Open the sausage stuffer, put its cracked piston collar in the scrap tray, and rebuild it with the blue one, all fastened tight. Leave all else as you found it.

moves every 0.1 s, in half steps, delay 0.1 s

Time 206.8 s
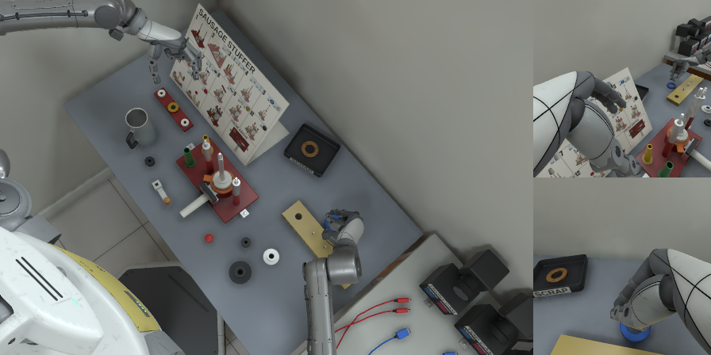C571 R570816328464579550584503555000t517539635i517560636m507547575r489544567e548768201 L459750399512587451403500475079t511497634i526401636m507401635r489457571e349693383

R497502500480526496500i499526498
R496502501480528496500
R497502500479528497500
R497504500478528495500
R497504500478528495500
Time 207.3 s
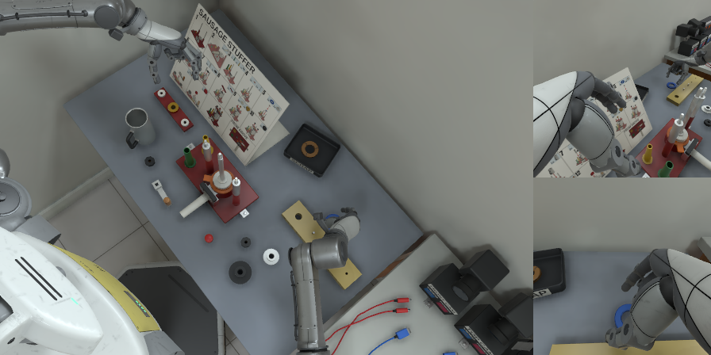C571 R570817328478588542594509533042t512511633i516591635m507547580r489543571e543774209 L459750399512587452403500475079t511497634i526401636m507401635r489457571e349693383

R496504501478528495500e494510555
R497502503478528495500
R498504501478528495500
R497504500479528497500
R497504500479528497500
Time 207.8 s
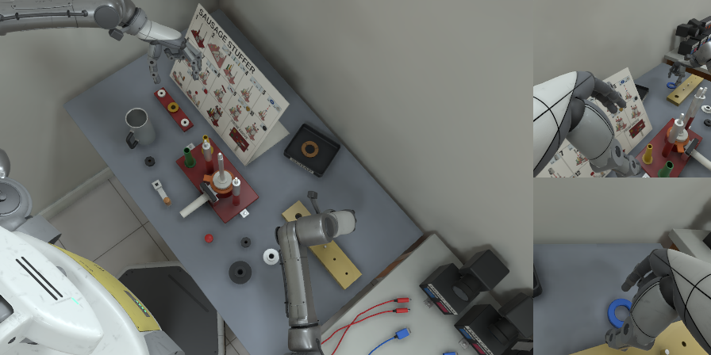C571 R570819328490595528599509506042t512511633i516591635m507547580r489543571e541777222 L459750400512587451403500475079t511497634i526401636m507401635r489457571e349693383

R498502501478528495500
R500502503478528495500
R498504501478528495500
R498504501478526495500
R498504501479524497500
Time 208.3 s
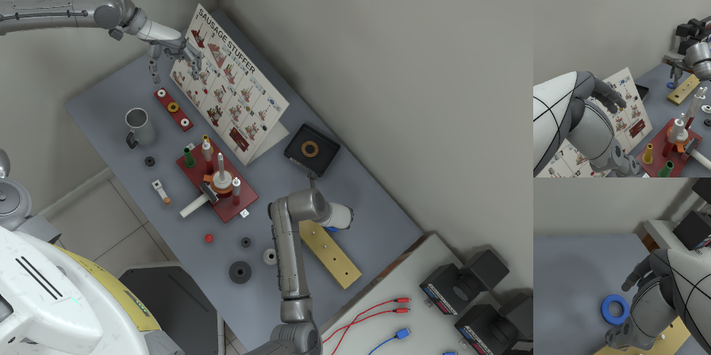C571 R570820328499599511598504479042t512511633i516591635m507547580r489543571e537778238 L459750400512587451403500475079t511497634i526401636m507401635r489457571e349693383

R498504501482522497500e491486555
R500502500487516498500
R502498499
hold
hold
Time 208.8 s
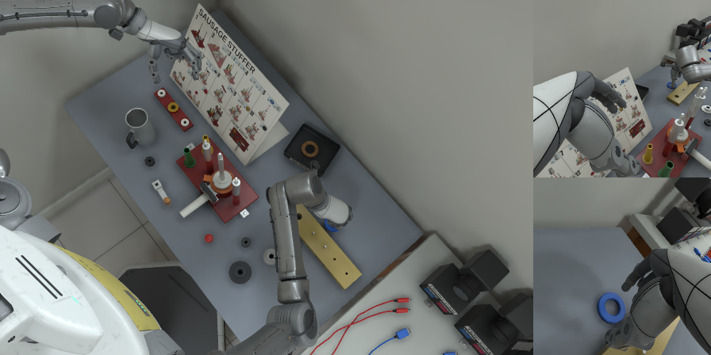C571 R570821328501600499594499465042t512511633i516591635m507547580r489543571e534776249 L459750400512587451403500475079t511497634i526401636m507401635r489457571e349693383

hold
R508506494
R517514489
R521520485
R518524484
R512526487
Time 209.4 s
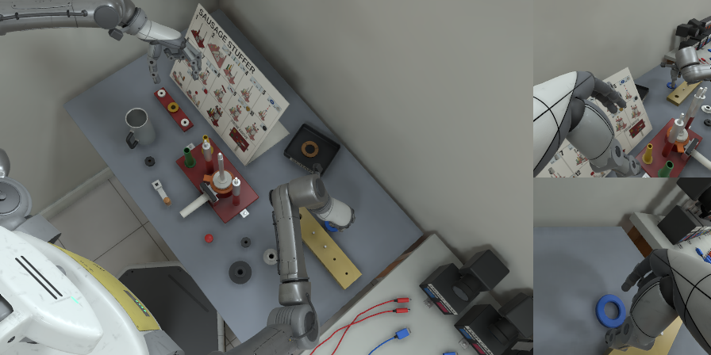C571 R573824327501600499594499465042t512511633i516591635m507547580r489543571e535776248 L459750400513587451403500475079t511497634i526401636m507401635r489457571e349693383

R505528493
R500526497
R500522497
hold
R499504498
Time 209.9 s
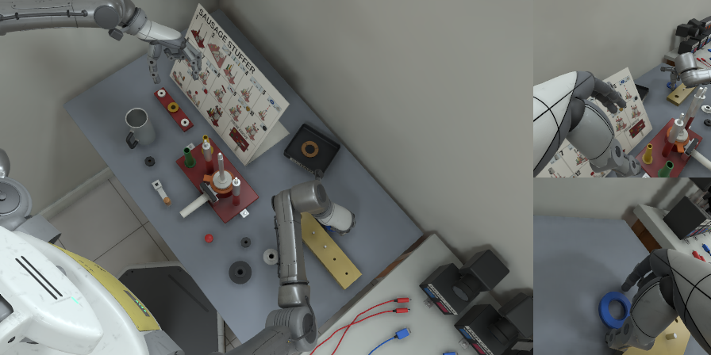C571 R575831325501600499594498465042t512511633i516591635m507547580r489543571e534777247 L459750400513587451403500475079t511497634i526401636m507401635r489457571e349693383

Rt500500501
hold
Rt500502501i500498500
Rt500503500i500495500
Rt500502500i500495500
Ri500495500
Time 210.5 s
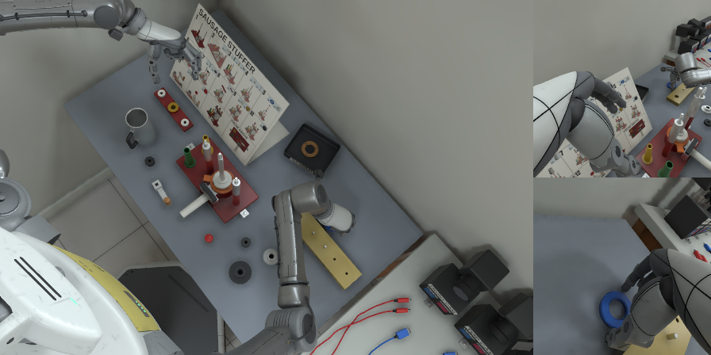C571 R574831325501600500594499466040t512512634i516589635m507547580r489543571e534777247 L459750399513587451403500475079t511497634i526401636m507401635r489457571e349693383

Ri500495500
Ri500495500
Rt500502500i500495500
Rt500503500i500495500
Ri500495500
Ri501495500
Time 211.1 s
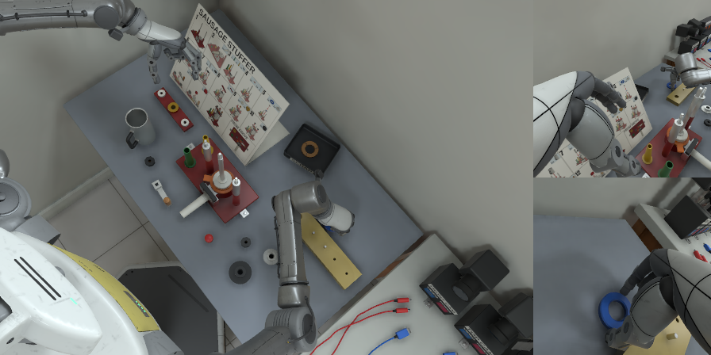C571 R575831325501600500594499466037t512512634i516582635m507547580r489543571e534777247 L459750399513587451403500475079t511497634i526401636m507401635r489457571e349693383

Rt500500499i501499500
Rt500505500i501495499m500500499r500500499
Rt500509500i501491499m500500496r500500497
Rt500509500
Rt501510500m500500496r500500497
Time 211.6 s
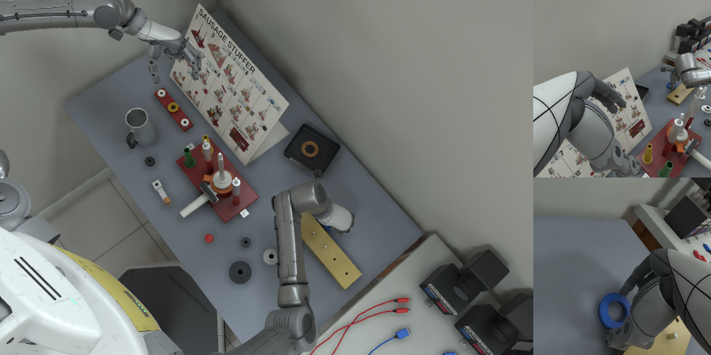C571 R574831325501600500594499465035t512512634i516579635m507547578r489543569e534777247 L459750399513587451403500475079t511497634i526401636m507401635r489457571e349693383

Rt501510500i501492499m500500497r500500497
Rm500500497r500500497
Rt501510499m500500497r500500497
hold
R500504497t501510499m500500497r500501497
R500496497
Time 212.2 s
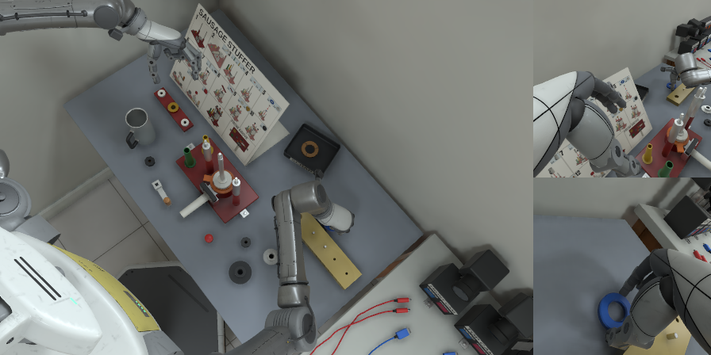C571 R574831325501600500594499465035t512512634i516579635m507547573r489543564e534777247 L459750399513587451403500475079t511497634i526401636m507401635r489457571e349693383

R500488497m500500497r500501498
R502474499
R499460498t501510499i500491498m500501498r500501498
R497450497e515488503
R496448498500496500500e518486500
